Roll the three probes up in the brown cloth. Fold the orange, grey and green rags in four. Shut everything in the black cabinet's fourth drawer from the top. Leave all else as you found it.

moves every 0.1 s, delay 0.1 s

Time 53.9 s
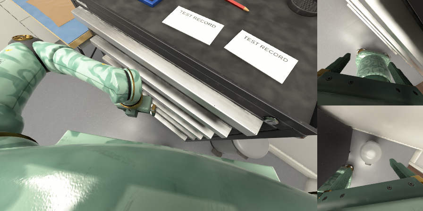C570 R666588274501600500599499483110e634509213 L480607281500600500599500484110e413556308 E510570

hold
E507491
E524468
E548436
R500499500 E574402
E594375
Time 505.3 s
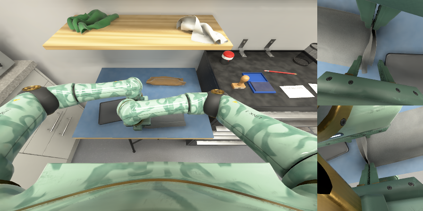C558 R479632301504599516600495503003e548573297 L474638323503600498400503497047e408566295 E500558

R500498500502500500500
R499496501504500501500
R499494502507500502500 L499501499
R500493503509500503500
R499492503509499503500
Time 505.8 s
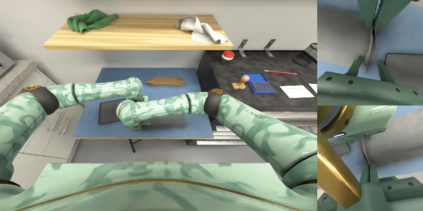C558 R479631302503598522600496503003e549573297 L474638323503600498400503497046e408566295 E500558

R499492503509499502500
R500493504510500502500
R500493505510500501500
R501493507510500500500
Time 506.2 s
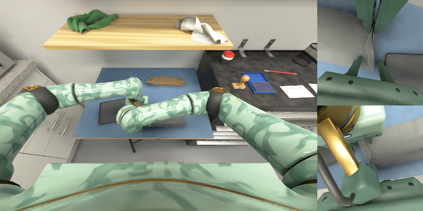C558 R479627303499594535600500503003e550572298 L474638323503600498400503497046e408566295 E500558

R501493507510500500500
R501494506508500501500
R500496505506500501500
R500498503
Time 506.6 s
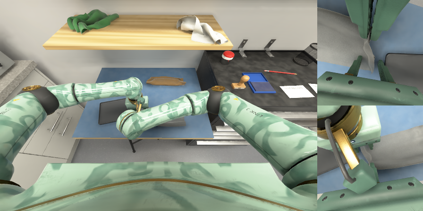C558 R479625306498588547600500503003e549570299 L474638323503600498400503497046e408566295 E500558

R500499500
hold
hold
L500501499500500501494
L501501499
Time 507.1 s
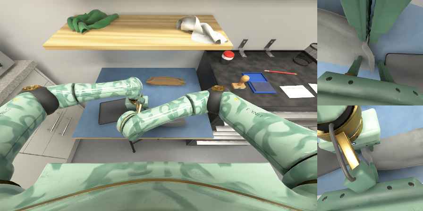C558 R479624307498587550600500503003e549570299 L474638323503600498400503497046e408566295 E500558

L502501499500500501494
L503501499
L503502500500500501495
L504502500
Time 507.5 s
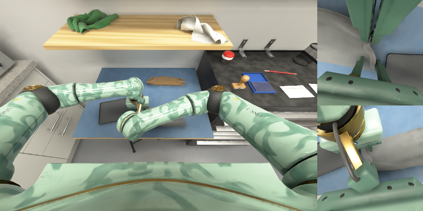C558 R479624307498587550600500503003e549570299 L474638323502600498400502497034e409566296 E500558

L503501499499500500496
L503501499
L503502499500500500495
L504502499
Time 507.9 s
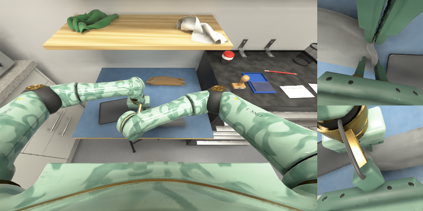C558 R479624307498587550600500503003e549570299 L475638323502600498400502497025e410566296 E500558

L503501499500500501496
L504501500
L503501500500500500495
L503501499
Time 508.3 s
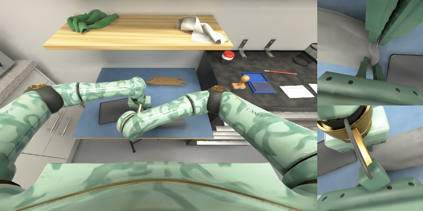C558 R479624307498587550600500503003e549570299 L477638323502600498400502497016e412566297 E500558

L503501499500500500493
L504501500500501500493
L504502500
hold
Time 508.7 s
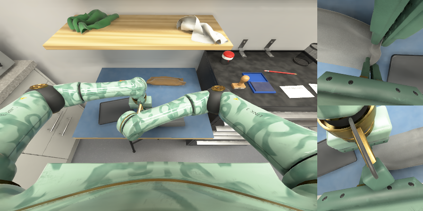C558 R479624307498587550600500503003e549570299 L478638323502600498400502497005e412566297 E500558

L502501499
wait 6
L502501500
hold
hold
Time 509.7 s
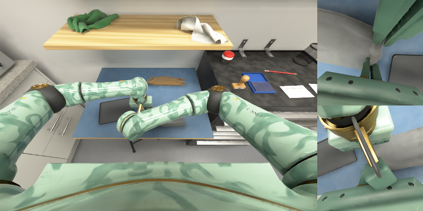C558 R479624307498587550600500503003e549570299 L478638324502600498400502497004e413566297 E500558

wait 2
R500499498498500499500 L501498499499500500500
R501498495495500499500 L502493499
R501497493492500499500 L502487500499499500500
R502497492490500498500 L502483500
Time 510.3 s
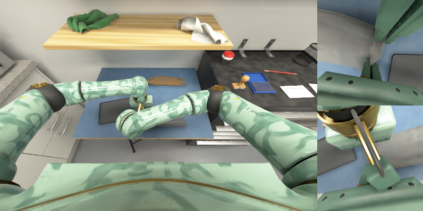C558 R479624305499589545600499503003e549570299 L479636323502600497400502497003e413565297 E500558

R502497494489500498500 L503482501499500499500
R503497496489500498500 L503482501498500499500
R505498498490500498500 L504482501498499499500
R506498498491499499500 L505482502
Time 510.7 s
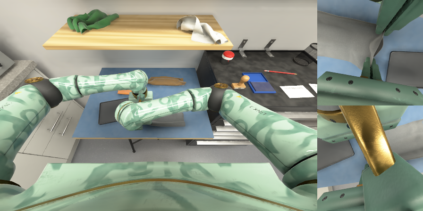C558 R480623303502595531600497504003e550569300 L480628324503600496400503496003e413561299 E500558

R505498498493499499500 L504486501
R503498498495500499500 L503489501499499499500
R502499499497500499500 L502494500
L500498500500500500500
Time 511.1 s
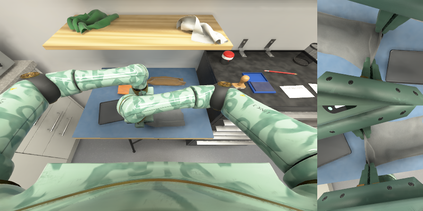C558 R482622303503598522600496505003e552568300 L481623324504600494400504495003e413558301 E500558

hold
hold
hold
R503495499500499500500 L504494500500499500500
R508489499500498499500 L507488499500498499500
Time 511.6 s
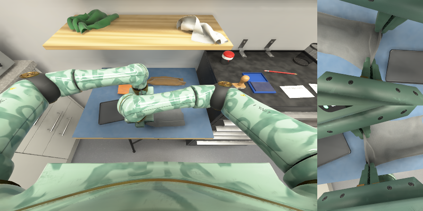C558 R482622303503598521600496505003e552568300 L481623324504600494400504495003e413557301 E500558

R513483499499497499500 L511481499500497498500
R515479498499496498500 L512478498500496498500
R517476498499495498500 L513475498501495499500
R517476498500495498500e512483507 L513475498501495499500
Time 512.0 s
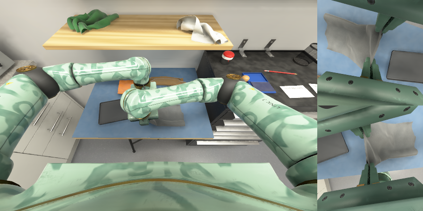C558 R488614302503598521599494510003e556562303 L486614324507600495401506490003e415554302 E500558

R517476498500495497500e512482507 L513475498500495498500
R517477498499495497500e512480506 L512476497500495498500
R518475498500493497500e514478506 L511475496500493497500
R519474498500490497500e515478505 L511474495501490497500
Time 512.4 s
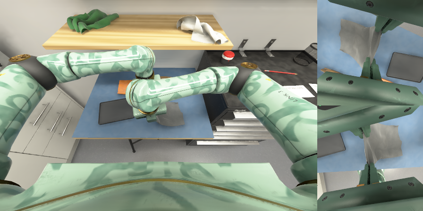C558 R495604301505598521598492518003e562554306 L491604323509600497402509482003e417547305 E500558

R520474498501488496500e516478504 L511473495501488497500
R520474498501488496500e515479502 L511474494501488497500
R519475498501488496500 L510476494501488497500
R517478499501488496500 L508478495501488497500
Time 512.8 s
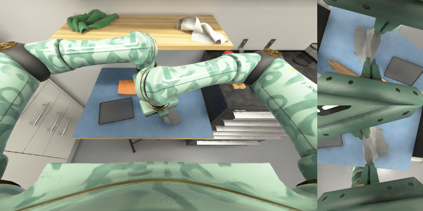C558 R503593301505597523593487534003e569546307 L496593321514599501407514466003e418540306 E500558

R514481500501488496500 L505481497501488497495
R511484501501488496500 L502484499501488497500
R509486502502487497500 L500486501502488497500
R508487504502487498500 L499486502502487497500
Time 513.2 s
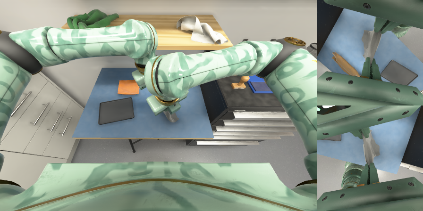C558 R509585301506596526584482550003e574539307 L498585320518598505416518450003e417534306 E500558

R507488506502487498500 L499488502502487498500
R507488508502487497500e509502498 L498488502502487498500
R506489510502487497500 L498489502502487498500
R505491511503487498500 L498490502502487498500
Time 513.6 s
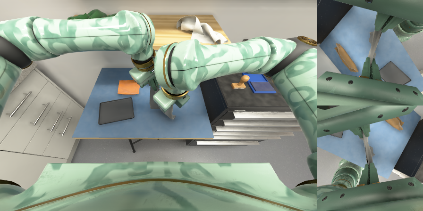C558 R512580304503595530572477565003e578538307 L497580321520597512427523435003e415529305 E500558

R505491511503487498500 L498491503502487498500
R504492512502487497500 L498492503502487498500
R504493513502487497500 L497493503503487498500
R503494513503487498500 L498494503503487498500
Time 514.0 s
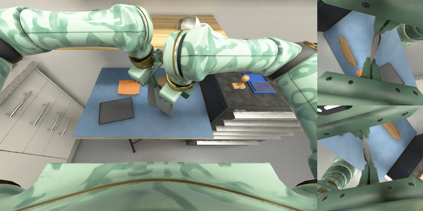C558 R514577309501594533557473577003e582540305 L496577322520596519442527423003e414525305 E500558

R503495513503487498500 L499495504502486498500
R503496513502487499500e508509496 L499496504502486498500
R502497513502487499500 L499497504502487499500
R502498514503487499500 L499498505502487500500
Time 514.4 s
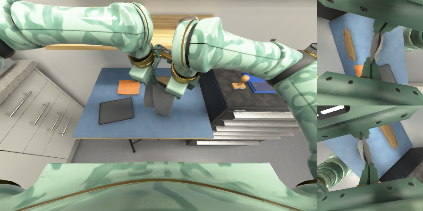C558 R515575315496593536541469586003e586544304 L496575324518595526460532414003e414522304 E500558

R501498515503487500500 L499498506502487500500
R501498517502487500500 L499497507502487499500
R501498518502487500500 L499498508502487499500
R501498518502487500500e503514495 L498498509502487500500
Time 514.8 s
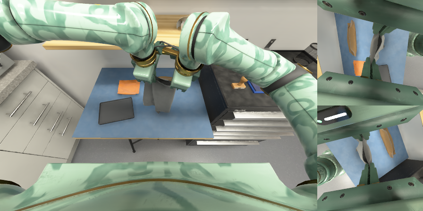C558 R516574322489592537523466591003e588551302 L495574327513594532477534409003e416518304 E500558

R501498519502487500500e502513495 L498498509502487500500
R500498519503487499500 L499498509502487500500
R500499516502489499500 L499499507502489500500
R500500511502493500500 L499500505501492499500
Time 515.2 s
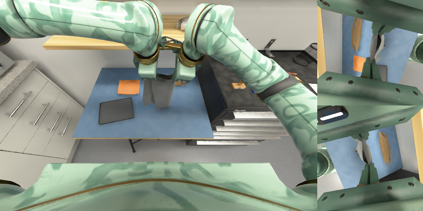C558 R516574330483592537505464593003e588558300 L495573331507593536495537407003e419515304 E500558

R500500505501496500500
L500499501500499500500
hold
hold
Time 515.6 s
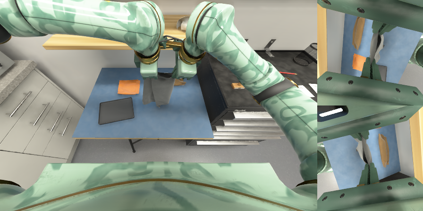C558 R517574332481591536500463593003e587561299 L495574332505593537499537407003e420514305 E500558

hold
hold
hold
R500499500
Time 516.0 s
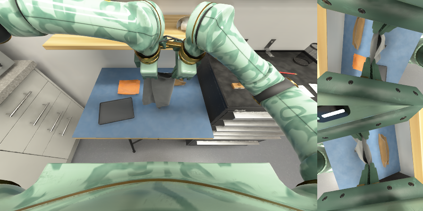C558 R517574332481591536500463593003e587561299 L495574332505593537499537407003e421514305 E500558

hold
hold
hold
hold
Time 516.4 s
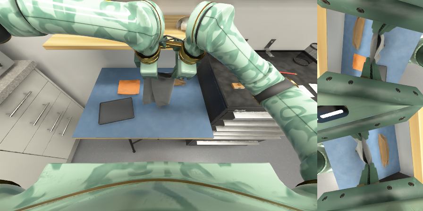C558 R517574332481591536500463593003e587560299 L495574332505593537499537407003e421514305 E500558

hold
R500500493498500500500 L500499492498500500500
R499499485495500500500 L500499485495500500500
R500498477492500500500 L500498476492500500500
